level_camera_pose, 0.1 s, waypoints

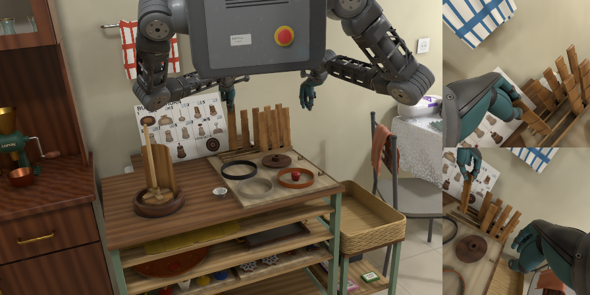R 315 477 1522, 0 100 0, -22 0 97, 24, tips 15 28 124, 24 66 125, 6 66 126, -10 41 66. L 1 494 1637, -1 100 8, 7 8 -99, 3, tips 14 -37 124, 24 -53 125, 7 -55 125, -10 -41 57. Base. Camera 749, -3 38 92, 100 8 0
R579619630500600500478500597024t500500500i500500500m500500500r500500500 L500623659499600508507508401003t500500500i500500500m500500500r500500500 B500500500

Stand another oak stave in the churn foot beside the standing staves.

R579619631500600499477501597024 L476623656503600509473509404000t502483493i498509496m499507497
